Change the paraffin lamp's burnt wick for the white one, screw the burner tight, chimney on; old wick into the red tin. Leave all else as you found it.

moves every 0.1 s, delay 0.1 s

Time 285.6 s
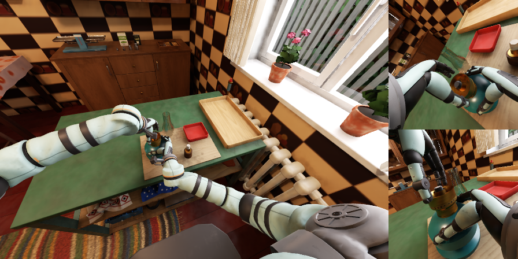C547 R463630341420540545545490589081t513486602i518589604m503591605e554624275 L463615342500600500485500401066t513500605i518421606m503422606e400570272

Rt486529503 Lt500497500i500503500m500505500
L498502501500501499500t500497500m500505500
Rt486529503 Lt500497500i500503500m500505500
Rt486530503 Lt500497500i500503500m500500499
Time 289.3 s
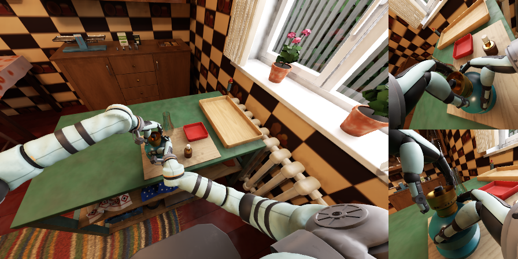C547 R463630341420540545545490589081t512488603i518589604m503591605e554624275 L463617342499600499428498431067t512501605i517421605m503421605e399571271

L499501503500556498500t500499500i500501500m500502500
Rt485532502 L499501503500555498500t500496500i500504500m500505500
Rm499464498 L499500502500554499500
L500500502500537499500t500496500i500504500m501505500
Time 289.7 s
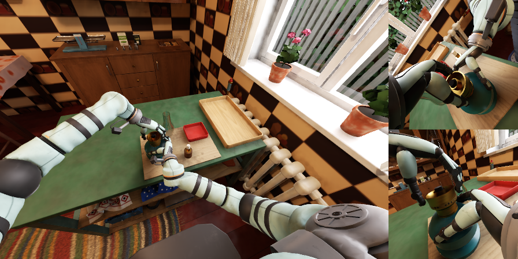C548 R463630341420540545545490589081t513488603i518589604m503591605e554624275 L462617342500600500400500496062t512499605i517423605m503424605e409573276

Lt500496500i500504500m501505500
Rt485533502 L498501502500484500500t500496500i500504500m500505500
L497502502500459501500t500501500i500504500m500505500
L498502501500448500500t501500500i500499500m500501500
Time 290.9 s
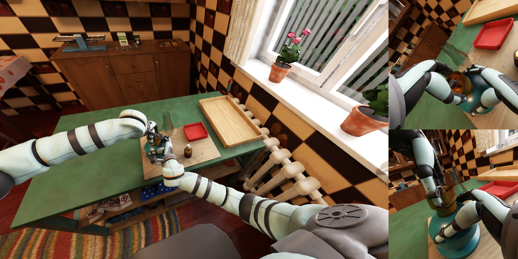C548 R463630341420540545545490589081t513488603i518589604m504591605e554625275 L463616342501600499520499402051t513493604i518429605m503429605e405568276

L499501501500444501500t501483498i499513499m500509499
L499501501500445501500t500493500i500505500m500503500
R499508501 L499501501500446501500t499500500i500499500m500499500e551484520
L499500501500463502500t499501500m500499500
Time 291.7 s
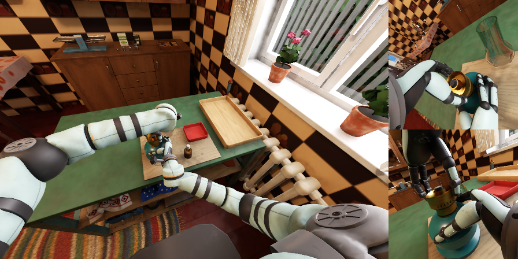C547 R463630341420540545545490589081t513488603i518589604m504592605e553624275 L462616342500600500582500443057t513495604i518425605m503426605e423565284

Rt485533502 L498502501500555499500
L499502502500556499500
L499501502500556499500
L498501502500555499500
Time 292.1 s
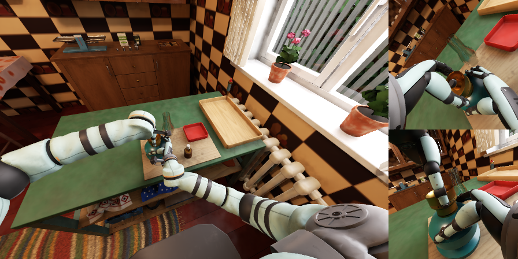C547 R463630341420540544545490589081t513488603i518589604m504592605e554625275 L463617342500600499513499401067t513501604i518421605m503421605e406570276

L498502502500555499500
L498501502500555498500
L497501502500555498500
L498500503500555498500
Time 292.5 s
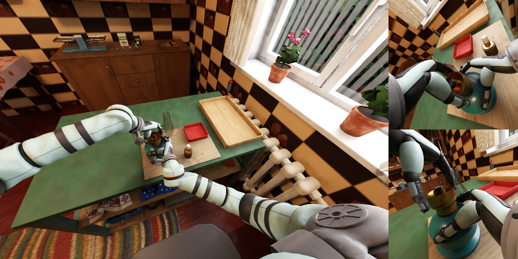C547 R463630341420540544545490589081t513488603i518589604m504592605e554625275 L463617342499600500436499423068t513501604i518421605m503421605e398569271

Rt485532502 L499501503499556498500t500497500i500502500m500502500
L499501503499555499500t500494500i500506500m500505500
L499500503500553499500
L500500502500537499500t500494500i500506500m500505500
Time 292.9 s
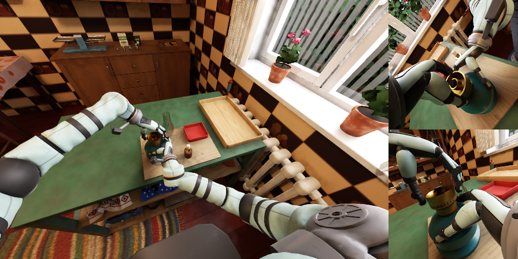C547 R463630341420540545545490589081t513488603i518589604m504592605e554625275 L462617342499600500400499496061t513497604i518425605m503424605e408572277

L500501501499515499500t500494500i500506500m500505500
L499501501499503500500t500498500i500506500m500505500
Lt499500500i500501500m500505500
L499501502500498500500t500498500i500501500m500501500
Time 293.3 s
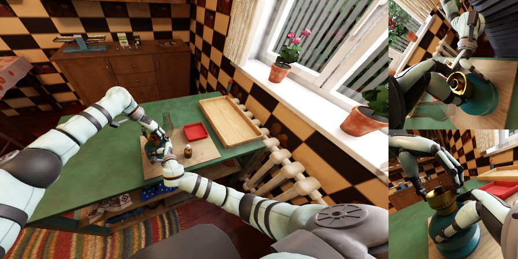C547 R463630341420540545545490589081t513488603i518589604m504592605e554625275 L463616342501600500402501519054t513495604i518429605m503429605e418570281

L498501503499481501500t500489500i500506500m500502500
L497502503499459501500t501481499i499510499m500504499
L497502501500447500500t501479498i499512499m500505499
Rt485531502 L497502501500444499500i499513499m500506499
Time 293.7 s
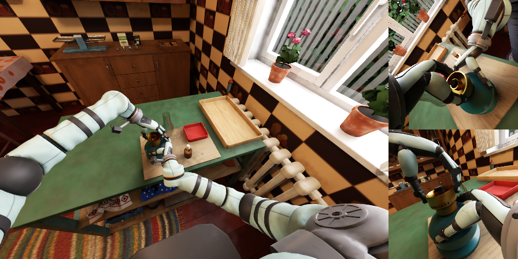C547 R463630341420540545545490589081t513488603i518589604m504592605e554625275 L462616342499600500405498469051t513493604i518429605m503429605e405572275

L498502501500445499500t501482498
L499502501500445499500t502483498
L499502501500445499500
L499502501500445500500
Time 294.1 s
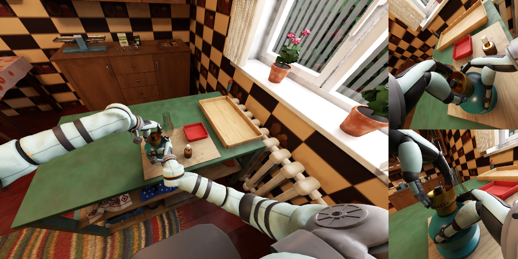C547 R463630341420540544545490589081t513488603i518589604m504592605e554625275 L462616342500600499459499409051t512492604i518428605m503429605e398566271

L498502502500444500500
L498502502501444501500
L499502502500444501500e539493525
L499501502500444501500t501486499i499512499m500506499
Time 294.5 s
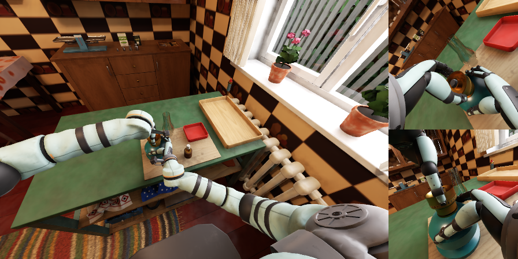C547 R463630341420540545545490589081t513488603i518589604m504592605e554625275 L462616342501600499541499409051t513492604i518429605m503429605e408565279

L498501502500444501500t500494500i500505500m500502500
L498502502499446501500t499500500i500499500m500499500
L499501501499464502500t500501500i500498500m500498500
L499501501500488502500i500497500m500497500
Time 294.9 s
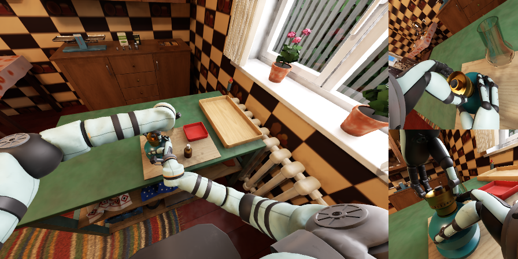C548 R463629341420540545545490589081t513488603i518589604m504592605e554624275 L462616342501600500589499455054t513494604i518428605m503429605e422562284

L499502502500516500500t501501500i500498500m500497500
Rt485530502 L498502502499540499500t501504500i500496500m500496500
L498501501500552500500t500506500i500495500m500494500e462510484
Rm498464498 L498501501500555499500
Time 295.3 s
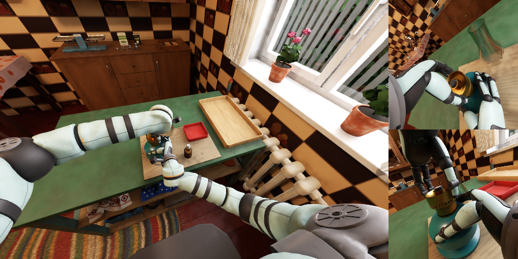C548 R463629341420540544545490589081t513488603i518589604m504592605e554624275 L462616342500600499569499428060t513497604i518424605m503424605e418563283

L499502502500556499500
L498502502500556499500
L498501501500556499500
L498501502500556498500
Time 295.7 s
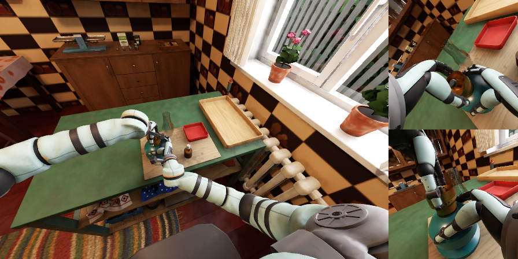C547 R463630341420540544544490589081t512488603i518589604m503591605e554624275 L463616342499600499492499400067t513501604i518421605m503421605e402567274

L498502502500555498500
L498501503500555499500
L498501503500555499500
L499501503499555498500t500498500i500502500m500502500
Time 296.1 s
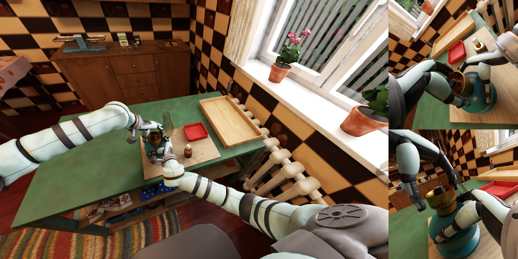C547 R463630341420540545545490589081t512488603i518589604m503591605e554625275 L462616342498600500421498439067t513501604i518421605m503421605e398568271

L499500503499555498500t500494500i500506500m500505500
L499500503500554498500
L500501502500537499500t500495500i500505500m500505500
Rt485531502 Lt500495500i500506500m500505500
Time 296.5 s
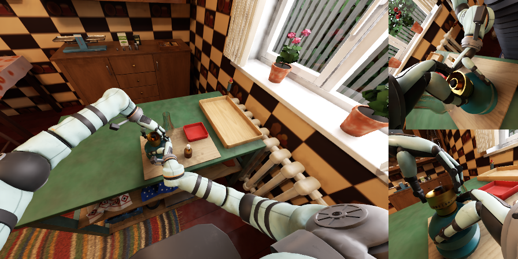C548 R463630341420540544545490589081t512487602i518589604m503591605e554624275 L462616342501600500401501517057t513495604i518427605m503426605e416570281

L498501502499484501500t500495500m500505500
L498501502499459501500t499500500i499500500m500505500
L497501501500447500500t500499500i499501500m501500500
L497501501500444500500t500492500i499506500m501502500e463486481
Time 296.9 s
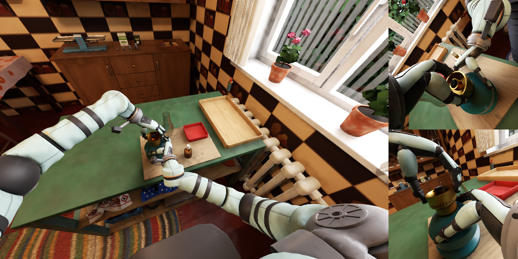C547 R463630341420540545545490589081t512488603i518589604m503592605e554624275 L462616342499600500402498479054t513495604i518427605m503429605e409571277

L498501501500445499500t501485499i500511499m500505499
L499502501500447499500t501483499i500513499m500507499
L499502501500447499500
L499501501501445499500
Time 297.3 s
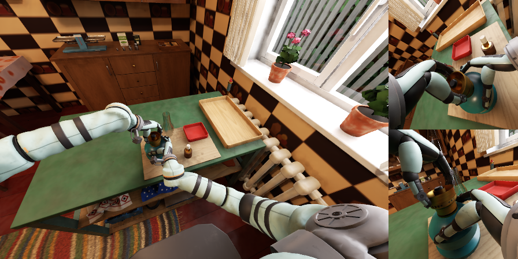C547 R463630341420540544544490589081t512488603i518589604m503591605e554625275 L462616342499600498457498410051t512492604i518428605m503428605e398563272

Rt486531502 L499501501501444500500
L499501502501444500500
L499501502501445500500
Rt486532502 L499501502500444501500t502486499i499511500
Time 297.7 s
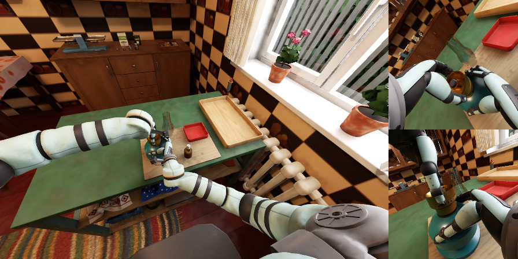C547 R463630341420540544545490589081t512488603i518589604m503591605e554625275 L462616342501600499529499404051t512492605i519428605m504429605e404562277

L498501502500444501500t501494500i499505500m500503500
L499501502500445502500t499500500i500499500m500499500e553485520
L499501502500461502500t499501500m500498500
Rt486533502 Lt499501500i500498500m500498500
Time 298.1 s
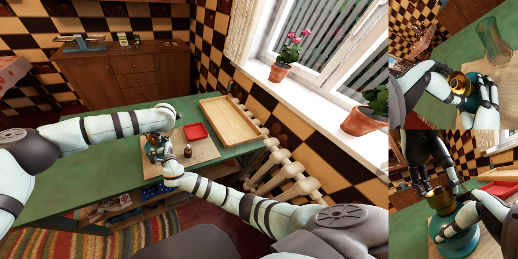C548 R463630341420540544545490589081t513488603i518589604m503592605e554624275 L463616342501600500589499454054t512494605i518427605m504428605e422558285

L498501501500513500500t500502500i500498500m500498500
L498502501500538499500t501503500i500496500m500496500
Rt486534502 L498502501500551499500t501506500i500495500m500495500
L498501502500555500500
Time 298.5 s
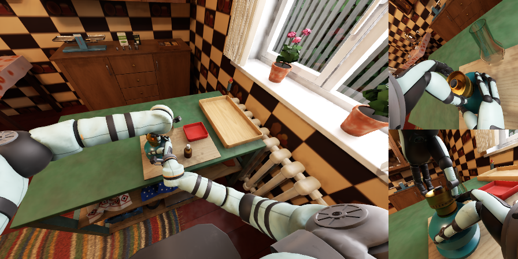C548 R463629341420540544544490589081t512488603i518589604m503592605e554624275 L463616342500600500563500422062t512497605i519423605m504423605e414561282

L498501502500556500500i499498500e464506481
Rt486535502 L498502502500556499500m500499500
L498502501500555498500
Rt487535502 L498502501499555498500
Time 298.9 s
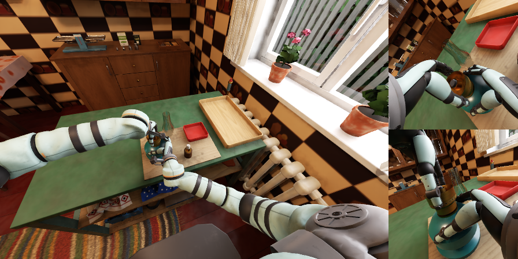C547 R463630341420540544544490589081t512488603i518589604m503592605e554624275 L463616342499600499494499400067t512501605i518421605m504421605e402563275

L498502502499555499500
Rt487535502 L498501504500555498500
Rt487536502 L498501504500555498500
L498501503500555498500t500499500i500501500m500501500
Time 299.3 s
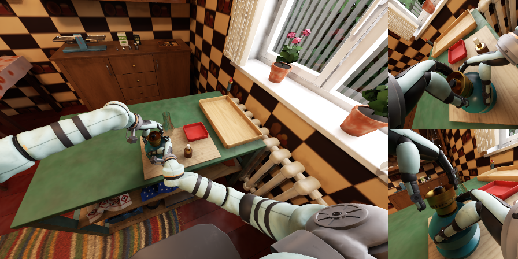C547 R463630341420540544544490589081t513488603i518589604m503592605e554624275 L462616342498600500416498445067t512501605i518421605m504421605e399566273

L499501503499555498500t500495500i500505500m500505500
L500501503499555499500i500505500
L500500502500539499500t500496500i500505500m500505500
L500500501500516499500t500496500i500505500m500505500
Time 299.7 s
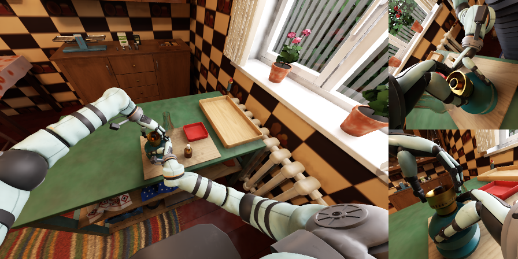C548 R463630341420540544544490589081t513488603i518589604m503592605e554624275 L462616342501600500401500516058t512496605i517426605m504426605e416568281

Lt500496500i500505500m500505500
Lt500501500i500505500m500505500
Lt501497500i500502500m500501500
Lt501490500i500506500m500503499
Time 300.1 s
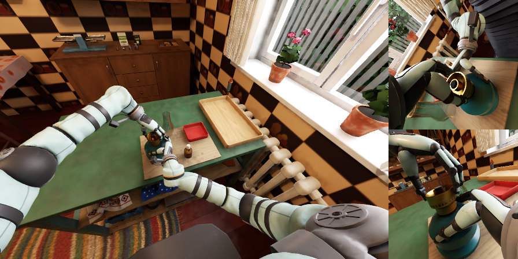C548 R463630341420540544544490589081t513488603i518589604m503592605e554624275 L463616342501600500402501519055t512496605i518429605m504429606e417568281

L498502503499493500500t501482499i500509500m500504499
L497502503499472501500t501482499i500510499m500505499
L497502502499453501500t501482498i499512499m500506499
Rt487537501 L497502502500446500500m500507499e459490479
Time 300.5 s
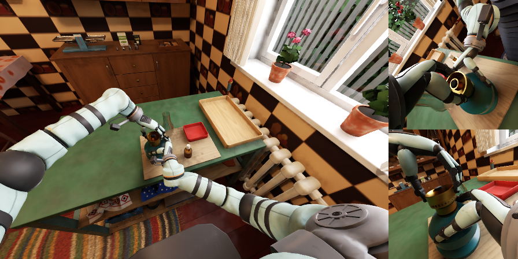C548 R463630341420540544544490589081t513488603i518589604m503592605e554624275 L462616342499600499400499491052t513493605i518429605m503429605e411569279

L497502502500445500500
L498502502500446499500
L498502501500447499500
L497502501500447500500
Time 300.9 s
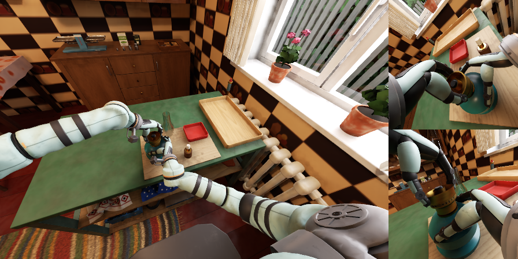C547 R463630341420540544544490589081t513488603i518589604m503592605e554625275 L462616342500600499447499415051t513493604i518428605m503429605e397560272

L497502502500445500500
Rt487536502 L498502502501444500500t500485499
L497502502500444501500
Rt486535502 L497502502499444501500
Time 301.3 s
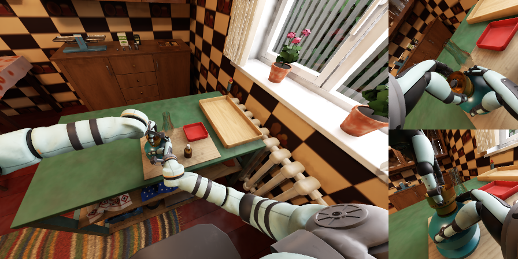C547 R463630341420540544544490589081t513488603i518589604m503592605e554625275 L462616342502600500527499404051t514493605i518429605m503429605e405558278

L498502502499444501500t499489500i499509500m501505500
L498502501499445502500t499496500i500502500m500501500
L498501501499450502500t500499500i500499500m500499500
Rt486536501 L499501501500471501500t500500499i500498500m499498500
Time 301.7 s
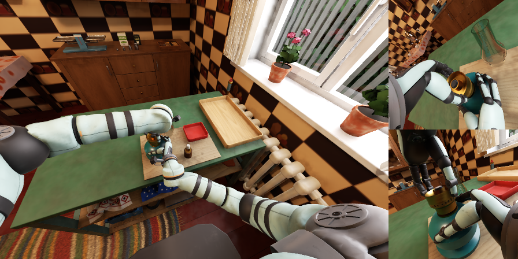C547 R463630341420540544544490589081t513488603i518589604m503592605e554625275 L462616342501600500584499446053t513495605i518429605m503429605e419556284

L499501501500496501500t501501500i500497500m500497500
L498502502499524500500t501501500i500497500m500497500
L498502502499545500500t500506500i500494500m500493500
Rt487536501 L498502501500554500500e460508484
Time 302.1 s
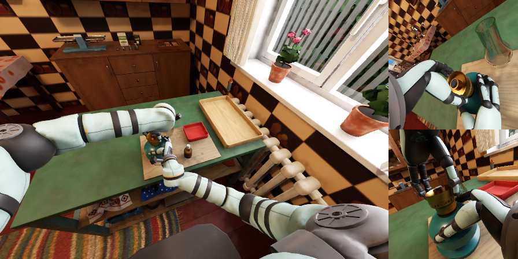C548 R463630341420540544544490589081t513488603i518589604m503592605e554624275 L462616342500600499579499439058t514496604i518425605m503426605e422556285

L499502501500556499500t499504500m500496500
Rt487537501 L499501502500556499500
Rt487536501m499464498 L498501502500556499500
Rt486536501 L498502502500556499500t500499500
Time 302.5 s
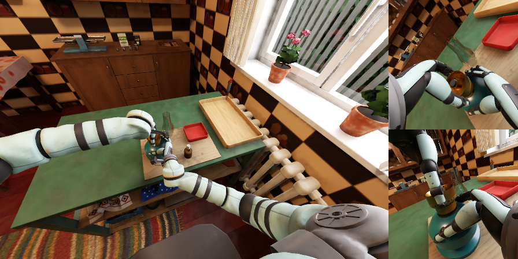C547 R463630341420540544544490589081t513489603i518589604m503592605e554624275 L462616342499600499508499400068t513501604i518421605m503421605e404560277

Rt486535501 L498502502500556499500
L498501502500555498500
Rt486534501 L497501503500553498500
L498500504500553498500
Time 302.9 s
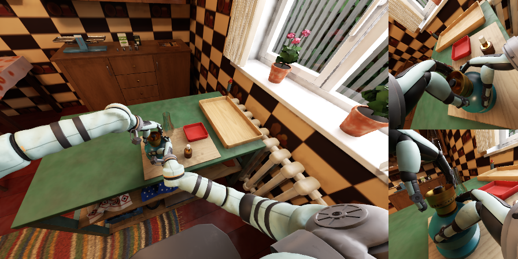C547 R463630341420540544544490589081t513488603i518589604m504592605e554625275 L462616342499600499432499427067t513500604i518421605m503421605e397562272

Rt485534501 L499501503500555498500t500496500i500503500m500503500
Rt485533502 L499501503500556498500t500494500i500505500m500505500
L500501502500552499500t500494500m500505500
Rt485532502 L500501502500532500500t500494500i500505500m500505500
